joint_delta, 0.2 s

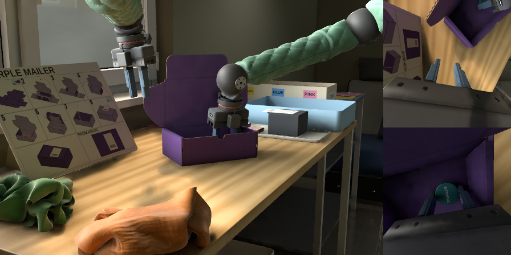R joints 61 1 -102 83 51 -76 98, 626 259 19, 17 -2 -98, -11 -99 0, 51. L joints 22 69 -33 106 76 -82 -40, 644 522 196, -1 -15 -99, -91 -40 7, 34. Torso joints 857. Base. Camera -462 1002 338, 85 -49 -19, -50 -87 0

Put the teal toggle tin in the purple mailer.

R500500500499501499499514 B500500500
